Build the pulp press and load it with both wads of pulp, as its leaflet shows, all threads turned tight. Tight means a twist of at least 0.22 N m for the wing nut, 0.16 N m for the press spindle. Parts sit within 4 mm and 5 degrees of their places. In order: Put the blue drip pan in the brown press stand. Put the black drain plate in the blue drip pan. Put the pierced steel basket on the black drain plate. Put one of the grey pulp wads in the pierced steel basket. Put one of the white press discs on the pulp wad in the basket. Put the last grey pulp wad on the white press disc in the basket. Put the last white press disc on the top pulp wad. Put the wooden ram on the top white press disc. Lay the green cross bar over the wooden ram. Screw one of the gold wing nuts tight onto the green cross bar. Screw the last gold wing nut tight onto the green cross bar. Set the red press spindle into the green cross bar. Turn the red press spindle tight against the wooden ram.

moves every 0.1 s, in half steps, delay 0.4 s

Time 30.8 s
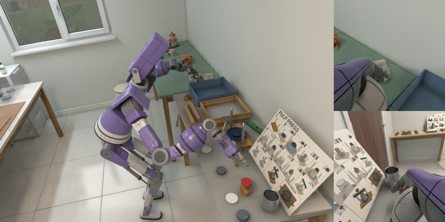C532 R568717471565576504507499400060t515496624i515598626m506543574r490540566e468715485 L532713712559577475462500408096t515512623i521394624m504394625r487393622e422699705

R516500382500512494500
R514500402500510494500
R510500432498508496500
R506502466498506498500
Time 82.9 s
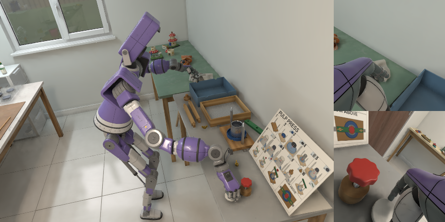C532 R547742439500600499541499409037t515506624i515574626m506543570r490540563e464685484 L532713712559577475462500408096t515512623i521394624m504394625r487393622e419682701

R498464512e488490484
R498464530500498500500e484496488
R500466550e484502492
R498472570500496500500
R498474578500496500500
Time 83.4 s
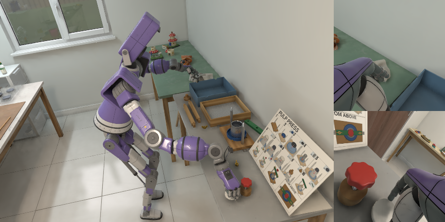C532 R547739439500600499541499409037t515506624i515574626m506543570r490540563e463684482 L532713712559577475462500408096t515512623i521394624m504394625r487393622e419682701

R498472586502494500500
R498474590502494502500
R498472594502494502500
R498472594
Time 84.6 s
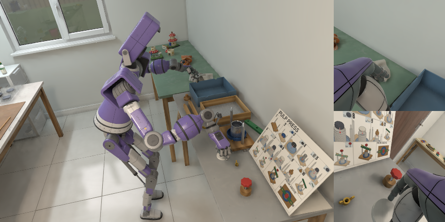C532 R545720486501600499549499413037t515506624i515574626m506543570r490540563e462689486 L532713712559577475462500408096t515512623i521394624m504394625r487393622e419682701

R504472594500494502500e548478526
R512476594500494500500e560438500
R524484584500494500500e560438510
R538490580502494502500e558462540
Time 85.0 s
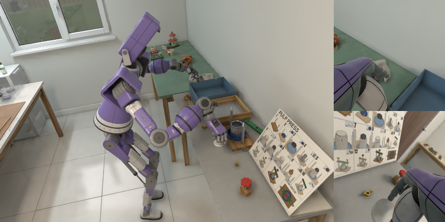C532 R545714506501600499553498415037t515506624i515574626m506543570r490540563e468691493 L532713712559577475462500407096t515512623i521394624m504394625r487393622e419682701

R556498574502494502500
R568504562500494500500
R574510550500494500500
R576516540502494500500
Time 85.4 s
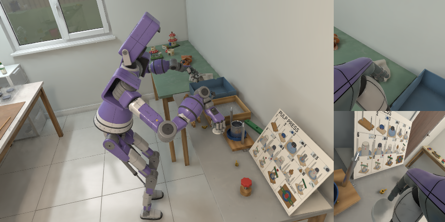C532 R547709525501600498557498418037t515506624i515574626m506543570r490540563e479683497 L532713712559577475462500407096t515512623i521394624m504394625r487393622e419682701

R572516530502496498500
R564512526500496498500
R552510522500496498500
R542510518
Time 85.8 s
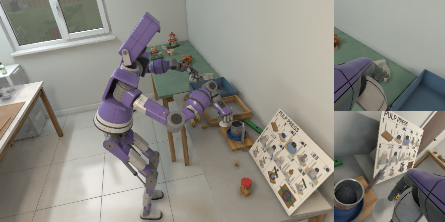C532 R561710538500600498560499420037t515506624i515574626m506543570r490540563e490679511 L532713712559577475462500407096t515512623i521394624m504394625r487393622e419682701

R532508512500498498500
R522504506500498498500
R512502502
R504502500
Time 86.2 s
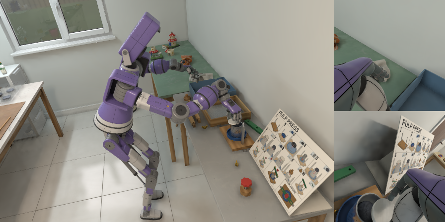C532 R574712544499600499563499422037t515506624i515574626m506543570r490540563e496675523 L532713712559577475462500407096t515512623i521394624m504394625r487393622e419682701

hold
hold
R500516500
R500528500
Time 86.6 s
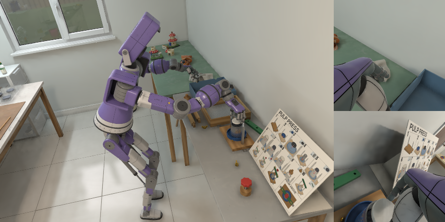C532 R579713546500600499563499423037t515506624i515574626m506543570r490540563e498673528 L532713712559577475462500408096t515512623i521394624m504394625r487393622e419682701

R500524500
hold
R500500500
hold
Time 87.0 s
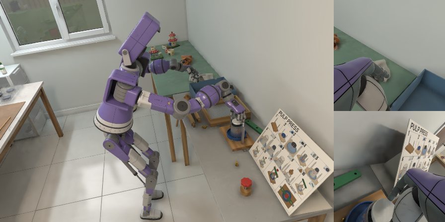C532 R579716546500600499563499423037t515506624i515574626m506543570r490540563e497673528 L532713712559577475462500408096t515512623i521394624m504394625r487393622e419682701

Rt500502500i500497500
R500500500t500501500i500499500
Rt500499500i500501500
Rt500499500i500501500
Rt500498500i500502500
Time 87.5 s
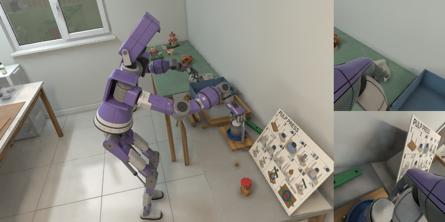C532 R579718546500600499563499423037t515506624i515574626m506543570r490540563e497674528 L532713712559577475462500408096t515512623i521394624m504394625r487393622e419682701

Rt500497500i500504500
Rt500492500i500515500m500500502r500500502
Rt500491500i500516500m500500503
Rt500495500m500500503r500500502
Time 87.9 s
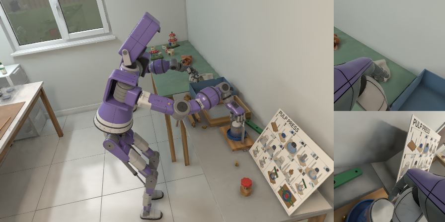C532 R579718546500600499563499423039t515505624i515575626m506543570r490540563e497674528 L532713712559577475462500408096t515512623i521394624m504394625r487393622e419682701

Rt501500500m500500502
Rt500504500r500500501
Rt500504500m500500501
Rt500503500
